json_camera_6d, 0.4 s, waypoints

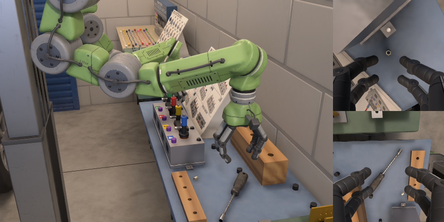R 189 110 935, 2 91 41, -98 9 -16, 55, tips 18 -36 146, 18 35 146, -18 36 146, -18 -36 146. L 30 -40 1641, 2 91 41, -87 -19 46, 34, tips 18 25 147, 18 -25 146, -18 -24 146, -18 24 146. Base. Camera 682, -2 -91 -41
{"right": {"position": [0.189, 0.110, 0.935], "rotation": [0.186, 0.400, -0.897, -0.982, 0.091, -0.163], "gripper": 0.055, "thumb": [0.018, -0.036, 0.146], "index": [0.018, 0.035, 0.146], "middle": [-0.018, 0.036, 0.146], "ring": [-0.018, -0.036, 0.146]}, "left": {"position": [0.030, -0.040, 1.641], "rotation": [-0.499, 0.359, -0.789, -0.866, -0.191, 0.462], "gripper": 0.034, "thumb": [0.018, 0.025, 0.147], "index": [0.018, -0.025, 0.146], "middle": [-0.018, -0.024, 0.146], "ring": [-0.018, 0.024, 0.146]}, "base": [0.000, 0.000, 0.000]}

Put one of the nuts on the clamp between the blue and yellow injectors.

{"right": {"position": [0.189, 0.110, 0.935], "rotation": [0.186, 0.399, -0.898, -0.982, 0.091, -0.163], "gripper": 0.055, "thumb": [0.018, -0.036, 0.146], "index": [0.018, 0.036, 0.146], "middle": [-0.018, 0.036, 0.146], "ring": [-0.018, -0.036, 0.146]}, "left": {"position": [0.029, -0.018, 1.649], "rotation": [-0.499, 0.359, -0.789, -0.866, -0.191, 0.462], "gripper": 0.012, "thumb": [0.018, 0.013, 0.147], "index": [0.018, -0.013, 0.146], "middle": [-0.018, -0.013, 0.146], "ring": [-0.018, 0.013, 0.146]}, "base": [-0.001, 0.001, 0.000]}
